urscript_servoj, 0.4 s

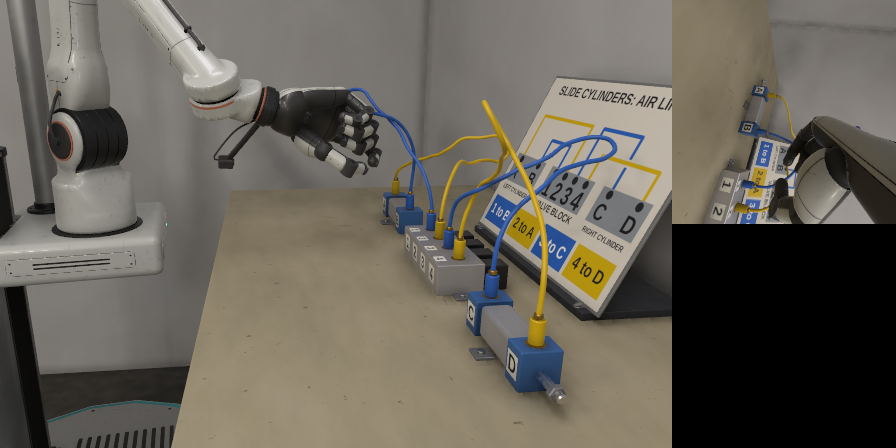R joints 46 -5 138 -59 -53 -5, 550 -276 144, 68 -55 -49, 67 73 11, 11, tips 24 43 155, 25 90 157, 9 62 106, -14 57 94, -30 56 85. Torso joints 447. Base. Camera 244 -1207 332, 24 93 -28, 97 -25 0
servoj([0.8047, -0.0798, 2.4093, -1.0248, -0.9276, -0.0877])
rq_move(234)
set_thumb([0.024, 0.043, 0.155])
set_index([0.025, 0.090, 0.157])
set_middle([0.009, 0.062, 0.106])
set_ring([-0.014, 0.057, 0.094])
set_little([-0.030, 0.056, 0.085])
set_torso([0.447])
set_base([0.000, 0.000, 0.0000])

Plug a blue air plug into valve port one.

servoj([0.9846, -0.0251, 2.3507, -1.1310, -1.0800, 0.0021])
rq_move(227)
set_thumb([0.024, 0.041, 0.155])
set_index([0.024, 0.092, 0.157])
set_middle([0.009, 0.061, 0.105])
set_ring([-0.014, 0.057, 0.093])
set_base([0.000, 0.000, 0.0001])
